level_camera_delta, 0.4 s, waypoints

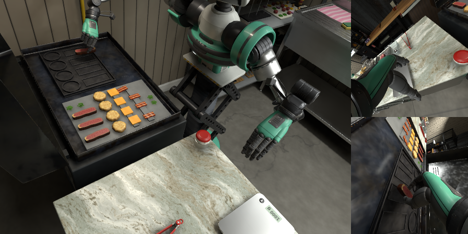R -337 777 1154, -37 91 -20, 38 -5 -92, 12, tips 16 28 124, 15 68 126, 7 44 66, -10 41 60, -22 40 54. L 362 654 533, 0 100 0, 76 0 65, 96, tips 15 12 123, 21 -106 124, 4 -106 125, -13 -107 122, -28 -104 102. Base. Camera 848, 10 72 69, 99 -14 0

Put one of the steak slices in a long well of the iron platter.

R438504546500480502488t499506499i500494499m499500501r500500501l501500500 L500500500 B500500500
